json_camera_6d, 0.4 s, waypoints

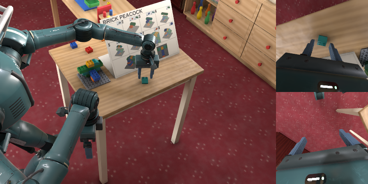R -163 164 1012, -6 68 74, -6 -74 67, 110. L 37 -81 1488, -6 68 73, -99 1 -10, 50. Base. Camera 1077, 6 -68 -74
{"right": {"position": [-0.163, 0.164, 1.012], "rotation": [-0.997, 0.004, -0.081, -0.058, -0.738, 0.673], "gripper": 0.110}, "left": {"position": [0.037, -0.081, 1.488], "rotation": [0.079, 0.734, -0.674, -0.995, 0.015, -0.101], "gripper": 0.050}, "base": [0.000, 0.000, 0.000]}

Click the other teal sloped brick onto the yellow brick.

{"right": {"position": [-0.163, 0.164, 1.012], "rotation": [-0.997, 0.004, -0.081, -0.058, -0.738, 0.673], "gripper": 0.110}, "left": {"position": [0.036, -0.068, 1.502], "rotation": [0.079, 0.734, -0.674, -0.995, 0.015, -0.099], "gripper": 0.049}, "base": [0.000, 0.000, 0.000]}
